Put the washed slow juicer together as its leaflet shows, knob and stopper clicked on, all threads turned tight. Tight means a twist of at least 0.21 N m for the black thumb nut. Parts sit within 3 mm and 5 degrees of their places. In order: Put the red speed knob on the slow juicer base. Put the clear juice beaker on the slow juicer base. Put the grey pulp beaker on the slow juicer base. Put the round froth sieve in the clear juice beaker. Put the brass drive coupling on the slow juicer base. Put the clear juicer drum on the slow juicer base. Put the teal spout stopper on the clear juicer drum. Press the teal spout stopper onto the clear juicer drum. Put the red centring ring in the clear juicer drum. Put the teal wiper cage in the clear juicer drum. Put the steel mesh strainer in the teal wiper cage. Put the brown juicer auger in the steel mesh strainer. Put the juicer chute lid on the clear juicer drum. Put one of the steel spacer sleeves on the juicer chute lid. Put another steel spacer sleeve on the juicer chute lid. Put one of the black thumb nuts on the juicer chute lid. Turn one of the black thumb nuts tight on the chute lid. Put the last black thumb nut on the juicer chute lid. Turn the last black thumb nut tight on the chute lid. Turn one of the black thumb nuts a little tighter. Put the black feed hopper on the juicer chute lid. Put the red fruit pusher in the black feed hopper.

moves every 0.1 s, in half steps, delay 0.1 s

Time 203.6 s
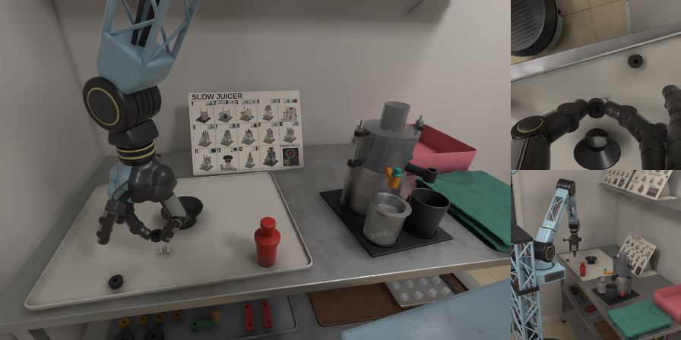C531 R455600352500600499401500510019t500478675i530599675m500521677r470600674e521441325

R600454547499464498500
R603454548499464498500
R601454549499464498500
R600454547499464498500
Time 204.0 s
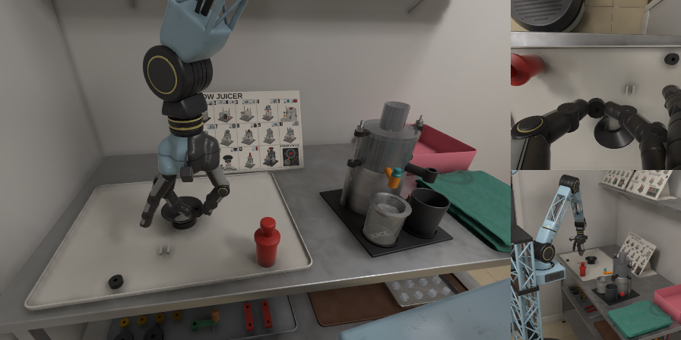C531 R476590361500600500401500484019t500478675i530599675m500521677r470596676e539433328

R600454547499464498500
R602454546499464498500
R600452547499464498500
R600454547500464500500
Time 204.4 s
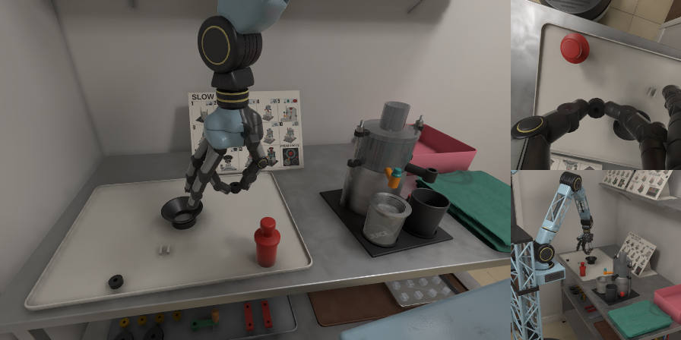C531 R496581371500600500409500459019t500478675i530599675m500521677r470596676e557426327

R600454547500464500500
R602454546499464498500
R601454549499464498500
R600454547499462498500
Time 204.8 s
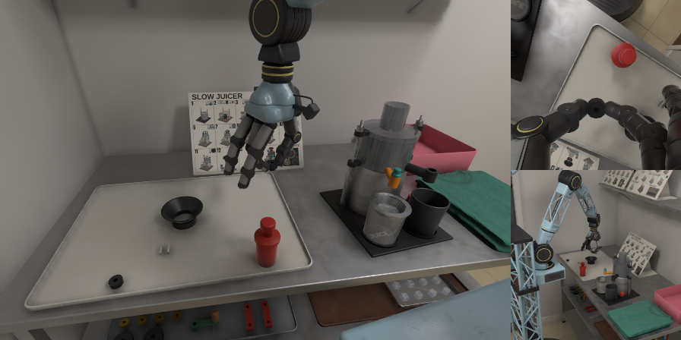C531 R516571380500600500422500437019t500478675i530599675m500521677r470596676e573421323

R600454547499462498500
R602454546499464498500
R600454547499466498500
R600454547500466500500
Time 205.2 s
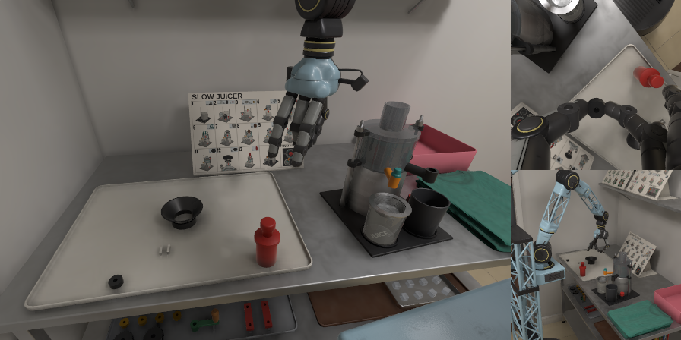C531 R537562389500600500441500419019t500478675i530599675m500521677r470596676e584417317

R600454547500470500500
R600456545499476498500
R598458545499482498500
R586462540501488498500
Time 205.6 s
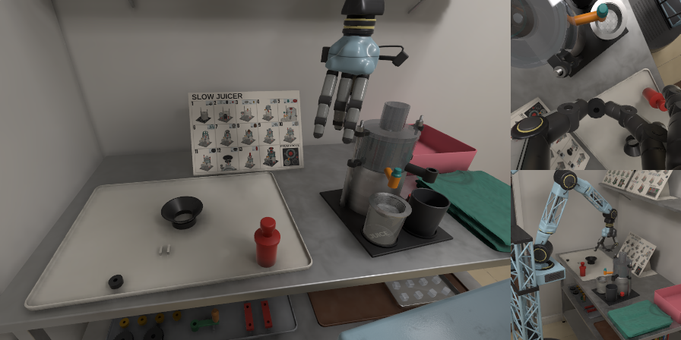C531 R557553399500600500459500409019t500478675i530599675m500521677r470596676e592416313

R572468534502492499500
R553480525
R534492518
R517506508
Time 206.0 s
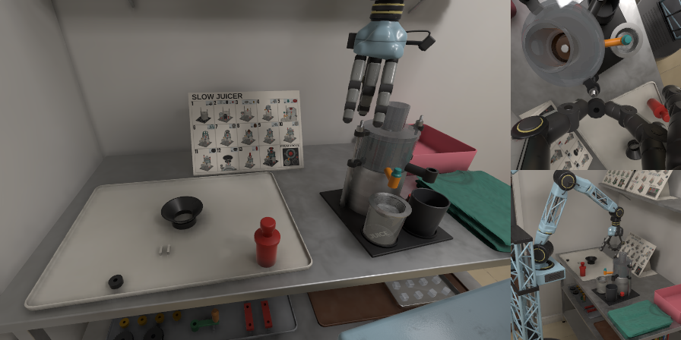C531 R571547405500600500463500407019t500478675i530599675m500521677r470596676e597416311

R507516502
R502518499
hold
hold
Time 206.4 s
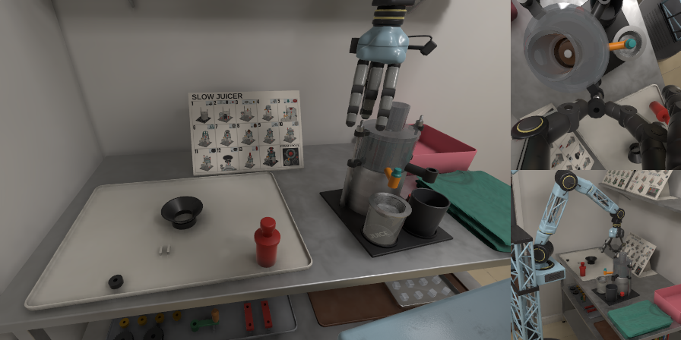C531 R572550406500600500463500407019t500478675i530599675m500521677r470596676e598416313

hold
hold
R496506499
R493510498
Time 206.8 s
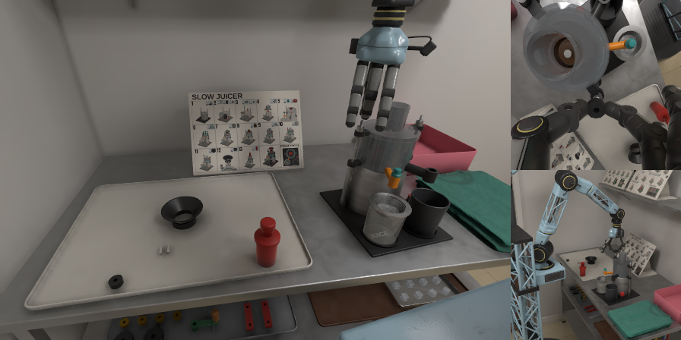C531 R572550406500600500463500407019t500478675i530599675m500521677r470596676e598416313

R494516500
R498518501
R500520500
R502516499
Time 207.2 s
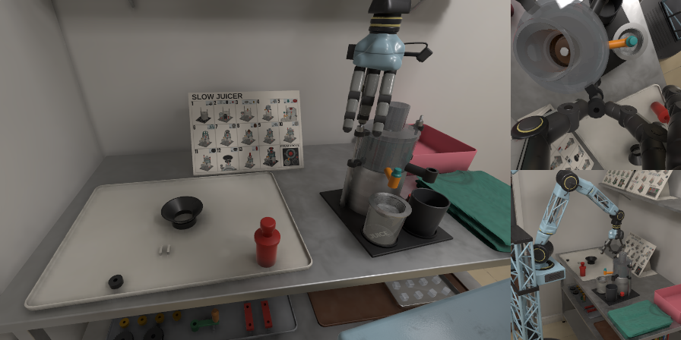C531 R571554406500600500463500407019t500478675i530599675m500521677r470596676e598417315

R500510500500500500500
hold
R500502500
hold
hold
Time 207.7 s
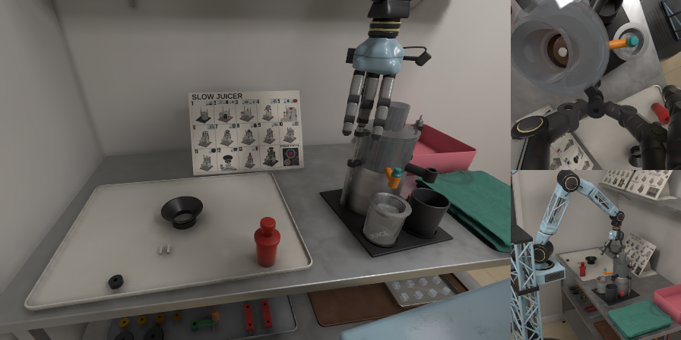C531 R571555406500600500463500407019t500478675i530599675m500520677r470596676e598418316

R500502500500538500500t500521491m500466483r500498501
R500502500500576500500t500518494m500471487
R500502500500596500500t500516495m500474489
R500502500500596500500t500514495m500476490
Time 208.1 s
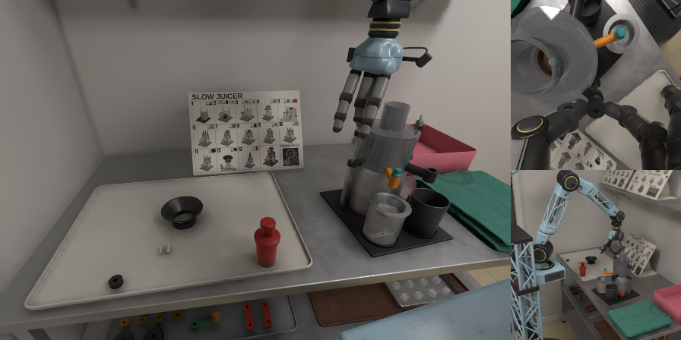C531 R571555405500600499435500424020t500478675i530599675m500520677r470595676e597417316

R500502500500594500500t500514495m500477491
R500502500500594500500m500478491
R500502500500594500500t500513496m500479492
R501502502500594500500
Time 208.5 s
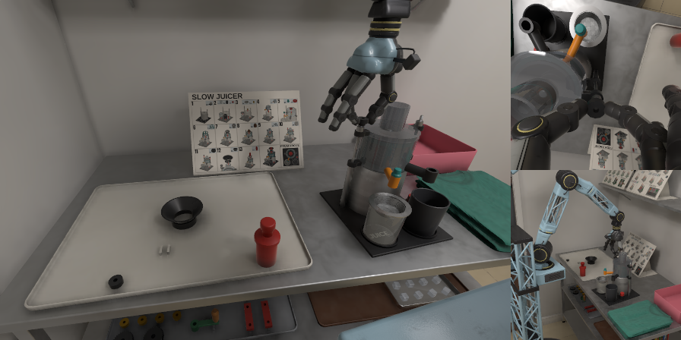C531 R571555405500600500402500480020t500477675i530599675m500521677r470594676e592417315

R501502502500594500500m500480492
R500502500500594500500
R500502500500594500500t500512496
R500502500500594500500
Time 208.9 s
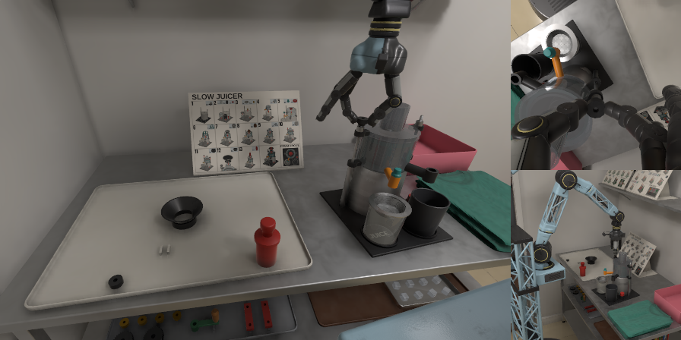C531 R571555405500600500410500544020t500477676i530599675m500521677r470594676e589416314

R500502500500594500500
R501502502500592500500
R501502502500594500500
R502502499500594500500
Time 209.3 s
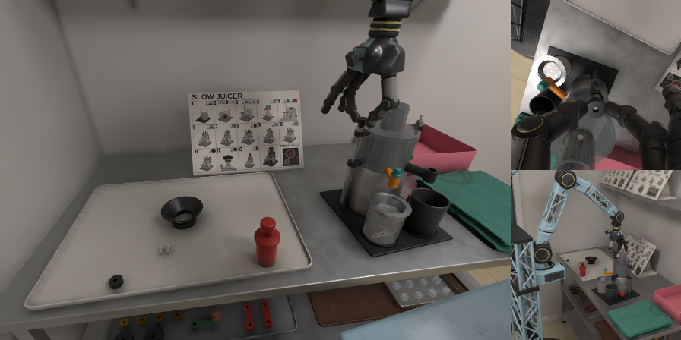C531 R571555406500600500455500589020t500477676i530599675m500520677r470594676e585416314

R502502499500594500500
R500502500500594500500
R500502500500590500500t500510497m500485495
R500500500500560500500t500504499m500494498
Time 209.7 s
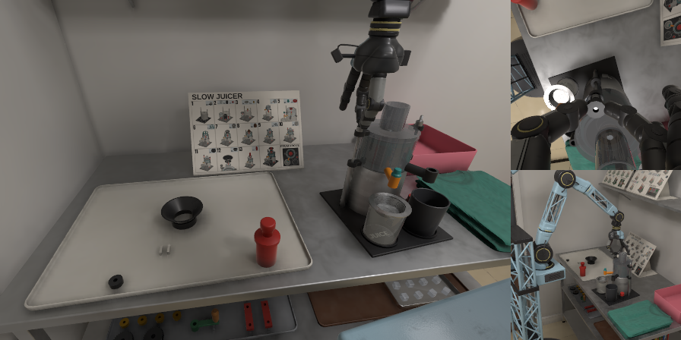C531 R571555406500600500519500598020t500477676i530599675m500521677r470594676e582416314

R500496500500526500500t500499500m500500501
Rm500501500
R500500500500496500500t500499500
R498502501500468500500m500500499
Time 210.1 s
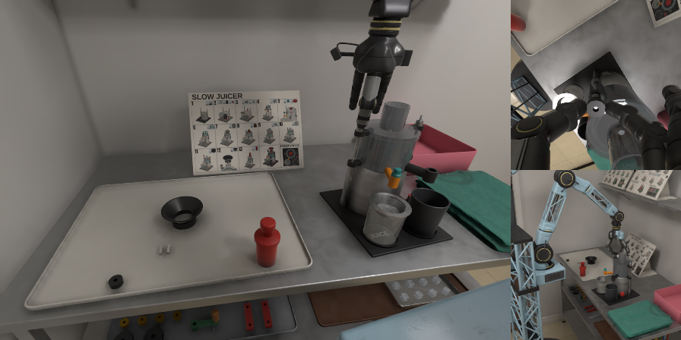C531 R571555406500600500537500593024t500475676i530599675m500523678r470594676e581416313

R500500500500434500500t500498499m500502499
R500500500500412500500t500496499m500503499
R502500499500406500500m500503500
R500500500500406500500t500497500i500502499m500501500r500502499
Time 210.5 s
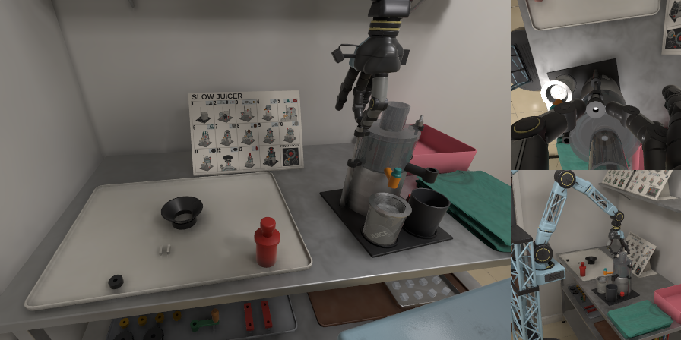C531 R571555405500600500491500600029t500473675i530599675m500525677r470594676e582416313

R500500500500408500500i500513492m500501501r500515492
R500500500500408500500i500519488m500501501r500520489
R500500500500408500500i500518487m500501501r500520488
R501500502500408500500i500512491r500515489
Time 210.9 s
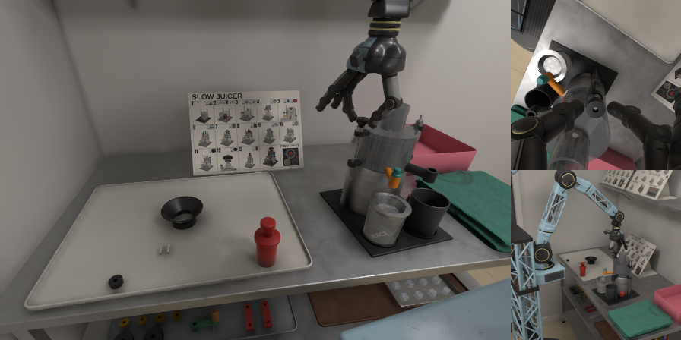C531 R571555405500600500432500573032t500471675i530614666m500526678r470610668e585416314

R500498500500408500500i500508493m500501500r500511491
R502500499500408500500
R500500500500408500500i500502498
R500500500500408500500i500504496r500502498e524504506
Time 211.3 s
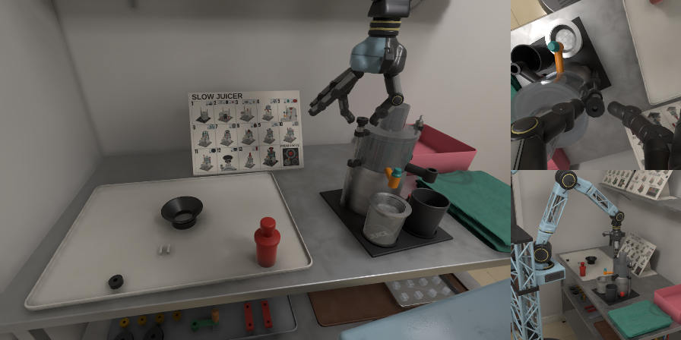C531 R571555406500600500401500516033t500471675i530621660m500527678r470623658e588416314

R500500500500408500500
R502500499500408500500i500504497m500499500
R500500500500408500500t500503500m500496500
R498500501500408500500
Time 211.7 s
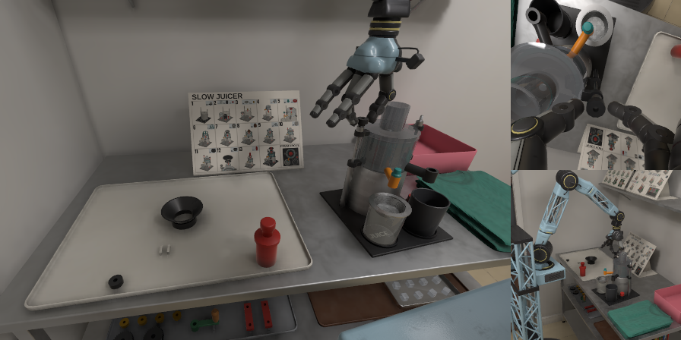C531 R571555406500600500412500453033t500471675i530623659m500527678r470624657e593417315

R500500500500408500500t500504500m500496500
R500500500500408500500t500504500m500496500
R500500500500418500500m500496500
R500500500500480500500t500501500i500499501m500496499r500500501
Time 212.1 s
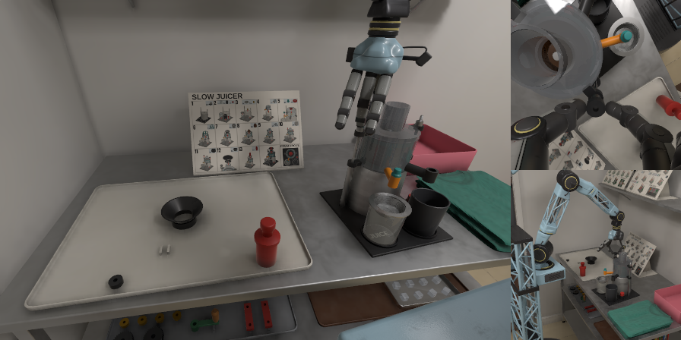C531 R571555406500600500459500409025t500475675i530625657m500523678r470624657e597417316

R500500500500550500500t500505498i500494505m500489496r500496504
R500500500500588500500t500510496i500493506m500482493r500493506
R500500500500594500500t500511496i500492506m500481492r500493506
R501498502500594500500t500512496i500492506m500481493r500492506
